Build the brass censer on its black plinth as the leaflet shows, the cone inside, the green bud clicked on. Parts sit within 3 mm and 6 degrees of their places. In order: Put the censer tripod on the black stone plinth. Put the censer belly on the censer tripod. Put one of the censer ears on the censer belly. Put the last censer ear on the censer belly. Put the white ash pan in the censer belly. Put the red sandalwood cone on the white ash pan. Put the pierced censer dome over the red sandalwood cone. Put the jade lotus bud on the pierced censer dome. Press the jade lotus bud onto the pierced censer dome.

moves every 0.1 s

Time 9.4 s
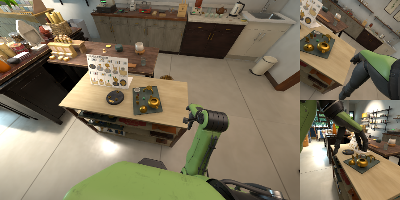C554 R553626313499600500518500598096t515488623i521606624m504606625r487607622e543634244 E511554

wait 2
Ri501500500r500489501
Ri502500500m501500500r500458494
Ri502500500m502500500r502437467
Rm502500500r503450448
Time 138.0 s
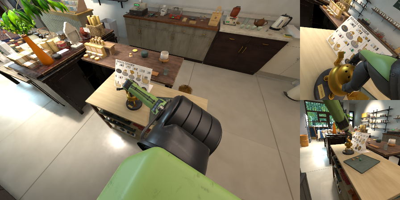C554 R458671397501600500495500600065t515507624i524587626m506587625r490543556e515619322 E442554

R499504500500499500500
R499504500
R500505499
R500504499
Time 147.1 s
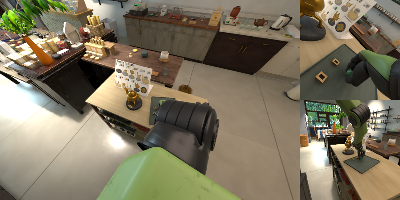C554 R525705377500600502495498600013t515531624i524558625m506559625r490541557e565610308 E442554

R476466514504502499500t501512497i498494498r500501499
R467470521505502498500t501513497r500501499
R461474525504502498500
R460474525504502498500m499493497
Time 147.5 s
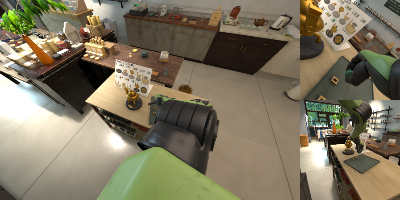C554 R515693384502600507498493600013t515531624i524559625m506559625r490543556e561610314 E442554

R461473525504502499500
R462471525503502499500
R463470524503502499500
R462468523502502499500
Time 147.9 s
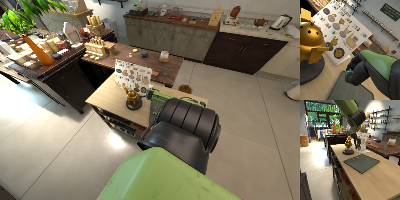C554 R497681396505599512501488599013t515532624i524559625m506559625r490543556e549613319 E442554

R462467520501502499500
R462466517500502500500
R461466512
R459467506498501501500
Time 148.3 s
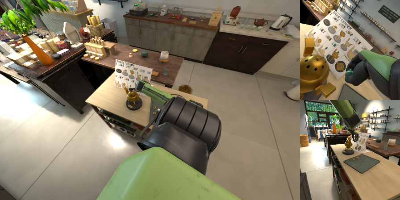C554 R484669402506599512503487599012t515532624i524559625m506559625r490543556e536614324 E442554

R457468499496501502500t500512496
R456471492495500502500
R459479488494499502500
R466490487493499502500
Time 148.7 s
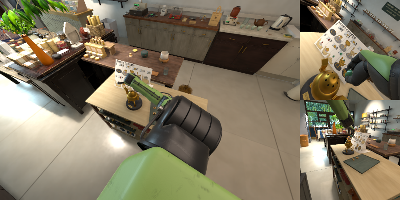C554 R466656401503600507504493600012t515532624i524559625m506559625r490543556e521615326 E442554

R476503490494499501500
R489513495497498501500
R497515498
R501509500
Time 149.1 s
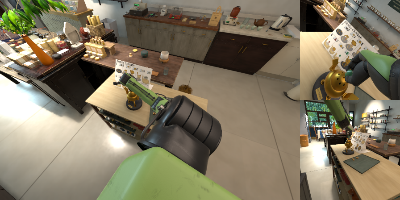C554 R458659398502600500502500600012t515532624i524559625m506559625r490543556e515616325 E442554

hold
hold
R499499499500500500500
R499500499
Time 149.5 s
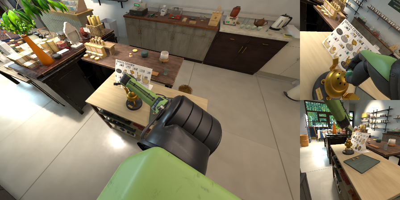C554 R458660398501600500502500600012t515532624i524559625m506559625r490543556e515616325 E442554

R499503498501498501500
R499505498502497501500
R500506498501498501500t499512496
R500505499
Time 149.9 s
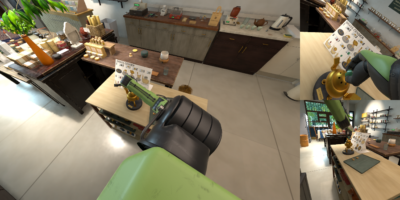C554 R458661397500600501499499600012t515532624i524559625m506559625r490543556e516617324 E442554

R500506499
R499506500
R499506500500499500500
R500504500
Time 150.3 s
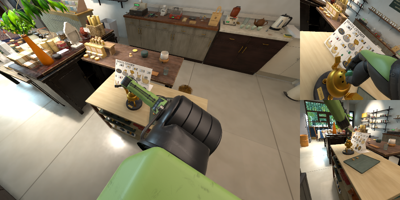C554 R458663397500600501499499600012t514531624i524558625m506559625r490543556e516618324 E442554

R500502499500500500500
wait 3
Rt501506499i499497499m500497499
Rt501500500i500500501m500499500
R500501500t500499500i500502500m500501500
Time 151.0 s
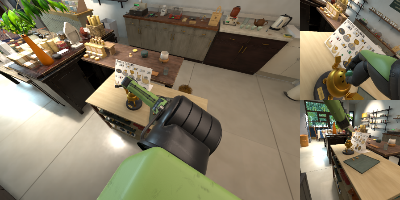C554 R458664397500600501498499600014t514531624i524559626m505560625r490543556e516618324 E442554

Rt500497500i500503500m500503500
Rt500496500i500504500m500504500
Rt500494500i500508500m500507500r500499502
Rt501497500r500499505
